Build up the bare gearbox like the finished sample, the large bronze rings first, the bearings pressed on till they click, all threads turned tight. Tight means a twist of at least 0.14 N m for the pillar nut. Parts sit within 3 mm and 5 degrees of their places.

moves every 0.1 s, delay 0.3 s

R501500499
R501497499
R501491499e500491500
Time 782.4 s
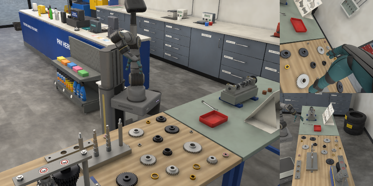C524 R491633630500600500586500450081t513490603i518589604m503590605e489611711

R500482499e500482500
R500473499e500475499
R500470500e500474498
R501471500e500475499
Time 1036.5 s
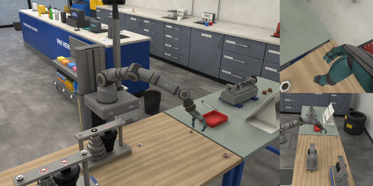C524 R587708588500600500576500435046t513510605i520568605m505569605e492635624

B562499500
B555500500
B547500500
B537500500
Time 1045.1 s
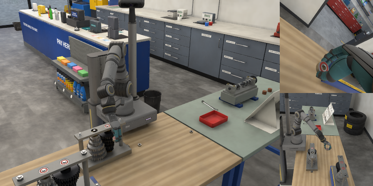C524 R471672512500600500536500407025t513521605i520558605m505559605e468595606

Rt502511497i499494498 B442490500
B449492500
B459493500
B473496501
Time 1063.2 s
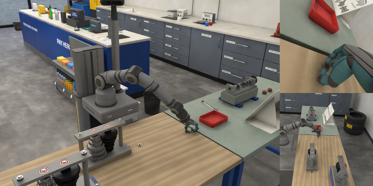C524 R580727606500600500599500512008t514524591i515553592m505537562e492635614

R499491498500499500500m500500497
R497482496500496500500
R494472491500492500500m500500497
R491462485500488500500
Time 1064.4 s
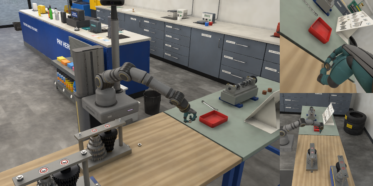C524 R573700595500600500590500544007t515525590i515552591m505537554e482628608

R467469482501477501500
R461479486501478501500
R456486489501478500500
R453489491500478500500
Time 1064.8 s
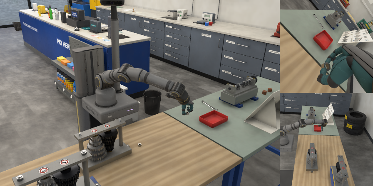C524 R566683587500600499575500566007t515525590i515552591m505538553e481629606

R452491492500478500500
R452491492500478501500
R454492492501478501500
R457493493501480501500
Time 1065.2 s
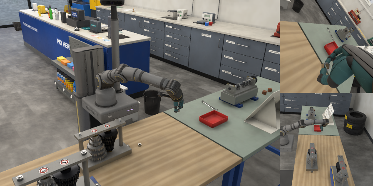C524 R551676582500600500554500584007t515525590i515552591m505538553e476628604

R465494494501484501500
R474495496500488501500
R484497498500492501500
hold
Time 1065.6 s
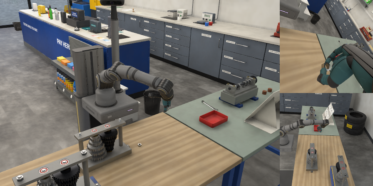C524 R535673579500600500530500596007t515525590i515552591m505538553e469624602

hold
hold
hold
hold
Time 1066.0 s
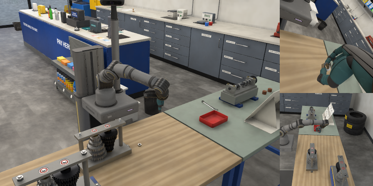C524 R528672578500600500518500598008t515525590i515552591m505538553e466623602

hold
R500500500
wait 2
B499497500
B496488500
B491475500
R496499499500500499500 B486462500
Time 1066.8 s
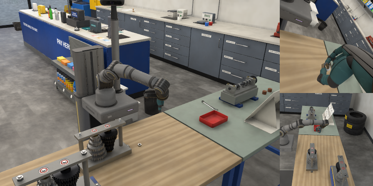C524 R528672578499600500518500598008t515525590i515552591m505538553e466623602

B483452499
R498499500 B480445499
B479442499
B479441500
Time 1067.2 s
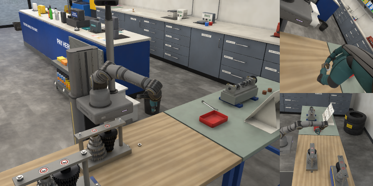C524 R516673575499600500518500598008t515525590i515552591m505538553e456623599

B480444500
B482450500
B485459499
B489470499
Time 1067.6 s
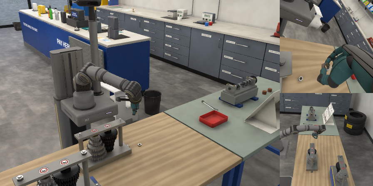C524 R490672567500600500519500598008t515525590i515552591m505538553e432623592

B494484500
hold
hold
hold
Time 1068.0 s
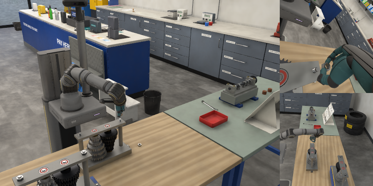C524 R474672562500600500519500598008t515525590i515552591m505538553e414623587

hold
hold
hold
R499501499
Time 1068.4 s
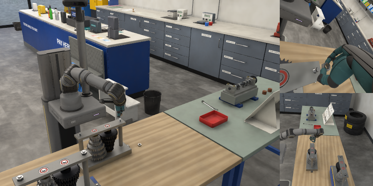C524 R474672563500600500519500598008t515525590i515552591m505538553e412623586

R498503499
R497506498
R497508498
R497509498
R498509498
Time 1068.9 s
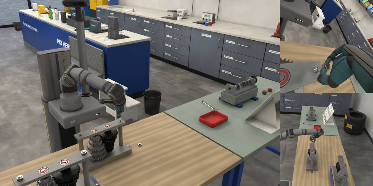C524 R474673562500600500519500598008t515525590i515552591m505538553e412623586

R499507500
R500506501
R501505501
R501505501
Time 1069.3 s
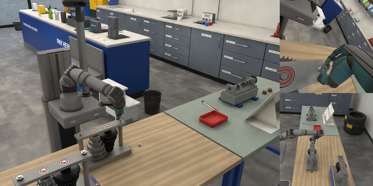C524 R473677562500600500519500598008t515525590i515552591m505538553e412623586

R501505501
R500504501
R499503500
R499503500
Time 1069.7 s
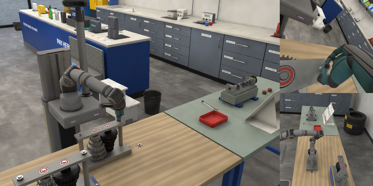C524 R473679562500600500519500598008t515525590i515552591m505538553e412624585

hold
hold
hold
R500500500500512500500
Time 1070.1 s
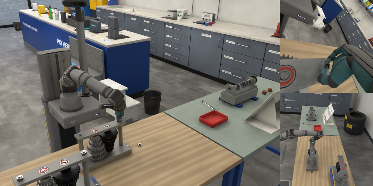C524 R473680562500600500519500598008t515525590i515552591m505538553e412624585

R500500500500526500500
R500500500500542500500
R499500500500553500500
R499500500500560500500
R499500500500563500500
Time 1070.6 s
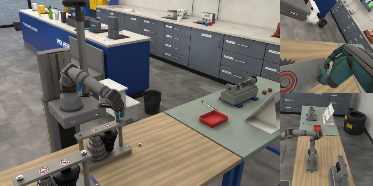C524 R474680562500600500537500593008t515524590i515552591m505538553e409621586

R499500500500564500500
R499500500500564500500
R499501500500563500500
R498501500500561501500
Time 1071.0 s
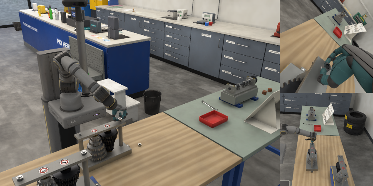C524 R474680562500600500590500544008t514525590i515552591m505538553e398608595

R498501501500554500500
R499500501499546500500
R499500501499540500500
R499500501500537500500
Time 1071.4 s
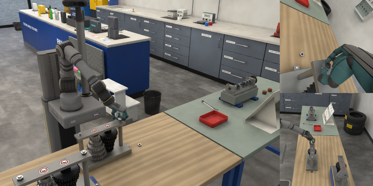C524 R473680562499600501595501469007t514526590i515552591m505538553e397597613

R499500501500537500500e514499518
R499500500499537500500
R499500500499540501500
R499500500499549501500
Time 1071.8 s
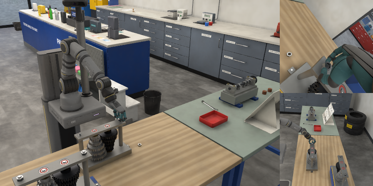C524 R474680562500600501568501427007t514526590i515553591m505538553e401595623

R499500500499557501500i501492497e532509503
R499500500498562501500
R499499500498563501500
R499500501499563501500
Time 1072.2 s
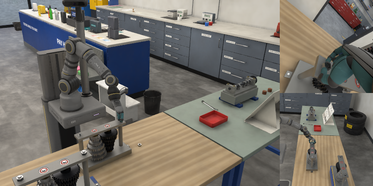C524 R474680562501600502521502402007t514526590i515553591m505538553e407596627

R499500501499563501500
R500500501500563501500
R500500501500560501500
R500500501500551501500
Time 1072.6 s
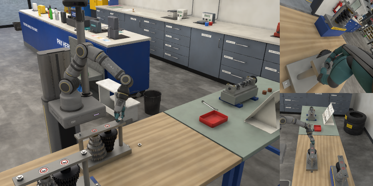C524 R473680562501600501446501416007t515525590i515552591m505538553e422602626

R500499501500538501500t500503499i501495498
R500499501500521500500t500501500i500499500
R500498501t500499500i500501500
Rt500498500i500501500
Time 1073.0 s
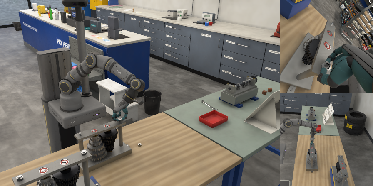C524 R473680562500600500404500472007t515525590i515552591m505538553e436614619

R500497500500496500500t500497500i500502499
R499498500500485500500t500497500i500502499
R499498500500472500500t499496500i499505499m500499502
R499499500500457500500i499505500m500499506
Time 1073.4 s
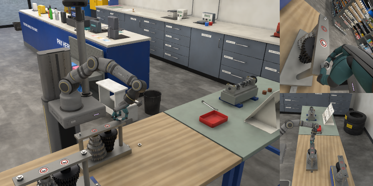C524 R474680563500600500401500484009t515524590i515554592m505538553e438618616

R499499499500446500500i499503500m500498506
R499499499500439500500m500499506
R499499500500438500500m500500505
R499499500500438500500
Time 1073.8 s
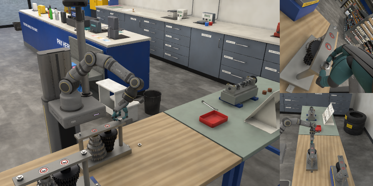C524 R474680563500600500414500449015t514520590i514559591m505537556e434612620

R499500500500438499500
R499500499500438499500
R499500500500441499500
R499499499500448499500
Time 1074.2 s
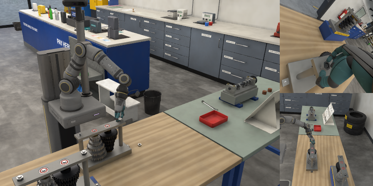C524 R474680563500600501475500403016t514520590i514560591m505536562e420601627

R499499499500456499500
R500499498500461499500e484498490
R500500498500463499500
R499499497501464499500
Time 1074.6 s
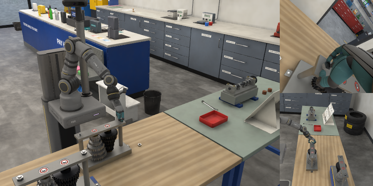C524 R473680563499600501544501410016t514520590i514560591m505536562e406595628

R500499498501464499500
R501499498501459499500e491506474
R502499498501450499500
R502498498501442498500
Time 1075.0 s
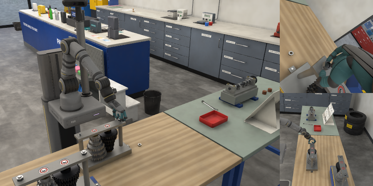C524 R473680563499600500580501440016t514520590i514560591m505536562e401595624

R501497499502438498500
R501498499502438499500
R500499499501438499500
R500500499501438500500
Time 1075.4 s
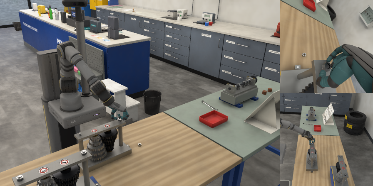C524 R473680563499600499600501498016t514520590i514560591m505536562e399598613

R499500498501438500500
R499500499501443500500
R499501499501453500500
R499500500501467501500
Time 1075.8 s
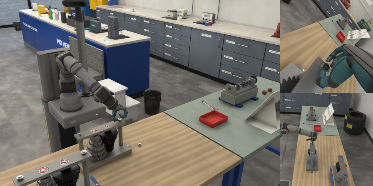C524 R474679563500600499573501569016t514520590i514560591m505536562e401608596

R500500500500483501500
hold
R499500500500499500500
hold
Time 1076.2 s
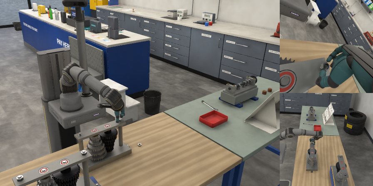C524 R473680562500600500526500597016t514520590i514560591m505536562e411621587

hold
R500501500500504500500t501505500i501495500
R500502500500506500500
R500502500500506500500
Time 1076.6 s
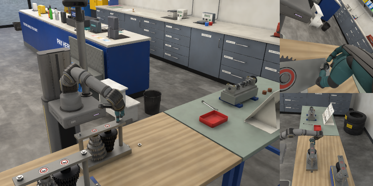C524 R473680562500600500523500597016t514520590i514560591m505536562e412622587

Ri500496500
Rt499497500i500496500
R500499500500502500500i500496500
R500499500500512500500
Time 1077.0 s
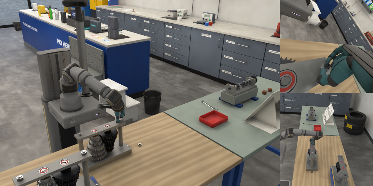C524 R473680562500600500529500596010t515523590i515555591m505536562e411621587

R499499499500525500500t500502499i500499499
R499500499500541500500t501505499i501497498m500500498
R499500499500552500500t501507498i501496497m500500497
R499500499500559500500i501495498
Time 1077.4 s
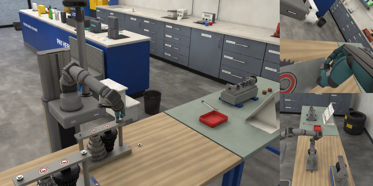C524 R474680563500600500537500593011t514521590i515552591m505536562e410620587

R499499500500561500500t501506499i501494498m500500497
R499499500500561500500m500500497
R499500500500561500500
R499500500500560500500t501506498i501494497m500500497
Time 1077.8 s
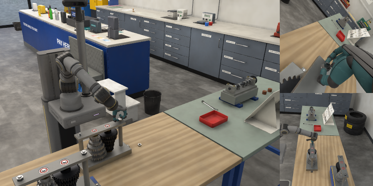C524 R474681562499600500585500553007t514524590i515552591m505536559e401609595

R498501500499558500500
R498500500499551500500
R498500501499543500500m500500498
R499500501500538500500
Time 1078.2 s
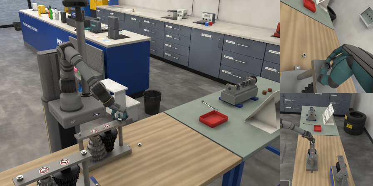C524 R474681562499600501598501480007t514525590i515552591m506537556e399598612

R499500501500537500500e513498521
R499500501499537500500
R499500501499539500500t501504499m500501499e518501516
R499500500498542500500
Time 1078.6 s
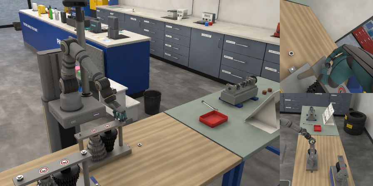C524 R473681562499600501573501432006t514526590i515553591m506537554e401595623

R499500500499549501500
R499499500499556501500
R499499500499560501500
R499500501498561501500
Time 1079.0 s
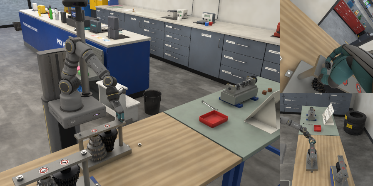C524 R473681562501600501533501406007t514526590i515553591m506537553e407595628

R499500501499562501500
R500500501499562501500
R500500501500561501500
R500500501500558501500
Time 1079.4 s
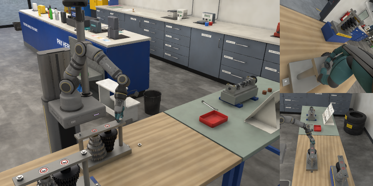C524 R473681562501600500461501408007t514525590i515552591m506538553e420600629

R500500501500549501500
R500500501500537501500t500503499i500496499
R500499501501521500500t500501500i500499500
R500498501t500499500i500501500
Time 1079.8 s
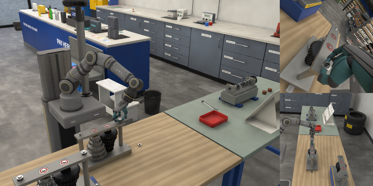C524 R473681562500600500408500460007t515525590i515552591m506538553e435612623

Rt500498500i500501500
R499498500500496500500t500497500i500502499
R499498500500485500500t500497500i500502499
R499498499499472500500t499496500i499505499m500499502
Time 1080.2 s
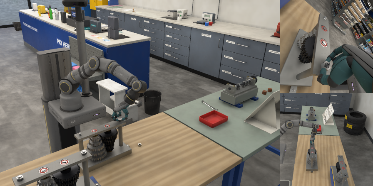C524 R474680563500600500401500485009t515524590i515554592m506538553e440619618

R499499499500456500500i499505500m500500505
R499499499500446500500i499503500m500500506
R499499500500440500500m500500505
R499499500500438500500m500500505
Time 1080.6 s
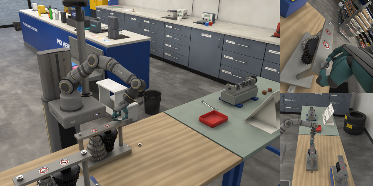C524 R474680563500600500407500463014t514521590i515558591m506537554e438616621

R499499500500438500500
R499500499500438499500
R499500500500439499500
R499500500500441499500
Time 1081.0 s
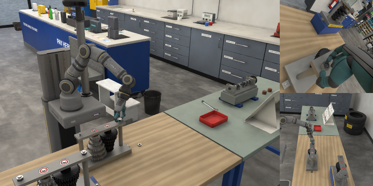C524 R473680562500600500456500410016t514520590i514560591m506537560e425604628

R499499500500449499500
R500499498500457499500
R500499498501462499500
R500500498500463499500e485499486
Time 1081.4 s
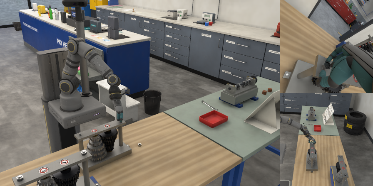C524 R473680563499600500530501405016t514520590i514560591m506537562e410596629

R499499497500464499500
R499499497500464499500
R501499498501459499500e491505475
R502499499501451499500
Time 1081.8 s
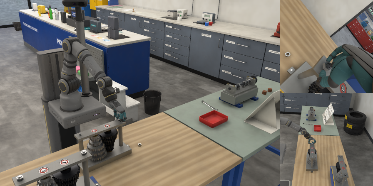C524 R473680563499600500571501429016t514520590i514560591m506537562e403595626

R502498499501444499500
R502497499501440498500
R501498499502439499500
R500499499502438499500
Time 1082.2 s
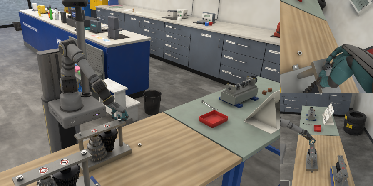C524 R473680562499600499597501475016t514520590i514560591m506537562e400596618

R499500499501438500500
R499501499501438500500
R499501499501443500500
R499501500501452500500
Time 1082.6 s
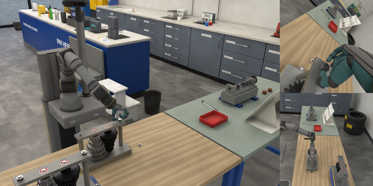C524 R474680563500600499587500549016t514520590i514560591m506537562e401604602

R499500500501466501500
R499500500500481501500
hold
hold
